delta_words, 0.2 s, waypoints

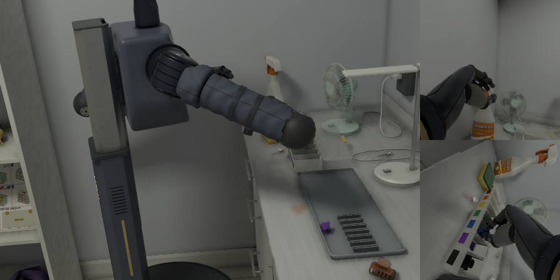R 241 688 1532, 57 82 -2, 3 0 100, 0, tips 16 35 124, 16 56 127, 7 44 68, -10 41 60, -22 41 54. L 28 521 1758, 98 13 -16, -20 86 -48, 15, tips 15 -32 124, 21 -62 125, 4 -62 125, -13 -62 121, -28 -64 109. Base. Camera 753, -3 39 92, 100 8 0

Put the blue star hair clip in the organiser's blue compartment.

R up 4 near 1 open 2t500497500i500503500m500500500r500500500l500500500 L right 0 open 1t501500500m500500500l500500500 B500500500
